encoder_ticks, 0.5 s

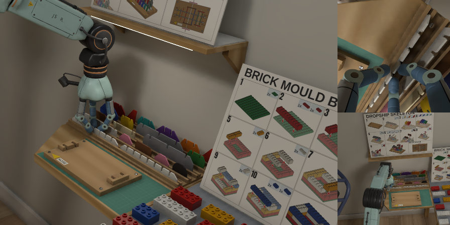R joints -17 18 85 -4 62 -10, 525 155 793, 3 2 -100, 88 48 4, 16, tips 0 -15 146, 14 8 146, -14 8 147. Torso joints 23. Base. Camera 338 -958 1322, 31 87 -39, 95 -29 10
1849,2250,3018,2005,2749,1937,16,0,-15,146,14,8,146,-14,8,147,23,0,0,2048

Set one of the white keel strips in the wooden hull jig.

1850,2251,3017,2006,2751,1936,6,0,-12,146,10,6,146,-9,5,146,23,0,0,2048
